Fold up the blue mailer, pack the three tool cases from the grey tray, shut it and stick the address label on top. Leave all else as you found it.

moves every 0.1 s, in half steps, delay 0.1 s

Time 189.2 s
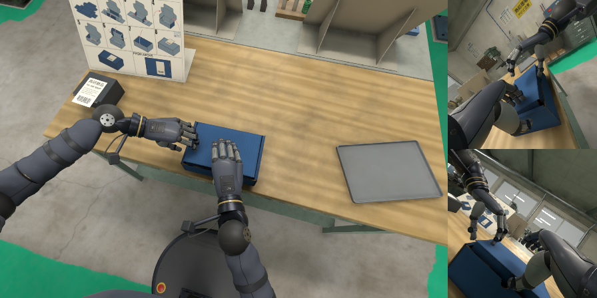C567 R496639302493571570492429570075t515501624i521592625m504591625r488592622l473591608e536640180 L470649313539592498408539502041t515481625i522424626m504425625r488425622l473423609e371614264

R503488474 L499522498i500503499
R501490473t500498500 L501516497i499500500
R501490473t501496500e505496478 L499516498501500502500m501500501
R500492476e505496478 L499518498i499498500m501501501
R501494488e503496488 L502518499
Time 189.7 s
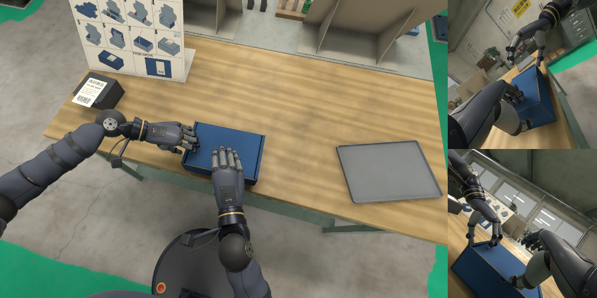C567 R496636295493571570492429570073t514503624i521592625m504591625r488592622l473591608e537639175 L469651313539592500408539503041t515481625i522426625m503424625r488425622l473423609e372615264

Re500498496 Li499499500m501502501
L502518499
R501500502 Li500499500m501502502
R504500503498500501500t500507500i500494500m500496500r500496500l499494501 L499512498t500495500i500504500m500503502r500504500l500505500
R523500507488490499500m500495500l499491501 L488488499499494503500t500494500i500505500m500504501r500505500l500506500
R544498513478480495500t500507500i500494500m500495500r500495500 L471462499499484498500r500505500l500506500
